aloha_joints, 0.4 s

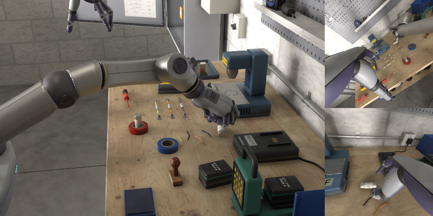R joints -19 64 43 -43 45 79, 794 -76 60, 21 38 -90, 82 -57 -5, 25, tips 17 18 137, 25 83 138, 6 37 98, -11 31 88. L joints -37 1 94 -36 66 34, 429 175 311, 0 0 -100, -99 11 0, 106, tips 17 12 136, 28 -115 137, 5 -116 138, -18 -116 134. Camera 462 -1052 615, 14 88 -44, 98 -17 -3
[-0.653, 0.023, 1.636, -0.623, 1.145, 0.591, 1.00, 0.017, 0.012, 0.136, 0.028, -0.115, 0.137, 0.005, -0.116, 0.138, -0.018, -0.116, 0.134, -0.324, 1.112, 0.748, -0.759, 0.784, 1.373, 0.24, 0.017, 0.018, 0.137, 0.025, 0.083, 0.138, 0.006, 0.037, 0.098, -0.011, 0.031, 0.088]

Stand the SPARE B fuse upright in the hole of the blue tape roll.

[-0.653, 0.023, 1.636, -0.623, 1.145, 0.591, 1.00, 0.017, 0.012, 0.136, 0.028, -0.115, 0.137, 0.005, -0.116, 0.138, -0.018, -0.116, 0.134, -0.298, 1.096, 0.813, -0.740, 0.725, 1.475, 0.24, 0.017, 0.019, 0.137, 0.026, 0.084, 0.138, 0.005, 0.037, 0.099, -0.011, 0.031, 0.087]
